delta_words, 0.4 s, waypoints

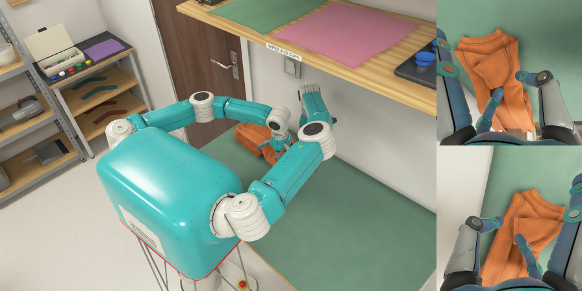R 239 972 1035, 8 100 2, -97 8 -24, 28, tips 0 -21 123, 96 0 108, 0 21 123, -94 0 110. L 114 975 954, 7 98 16, -41 18 -89, 29, tips 0 21 123, 96 0 108, 0 -21 123, -96 0 108. Base. Camera 1895, -10 68 73, 99 14 0

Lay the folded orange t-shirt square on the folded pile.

R right 2 down 15 near 4 tipaway 0 close 1t500500500i500500500m500500500r498500498 L right 1 down 15 near 4 cw 1 open 1t500500500i500500501m500499500r500500500 B502500502
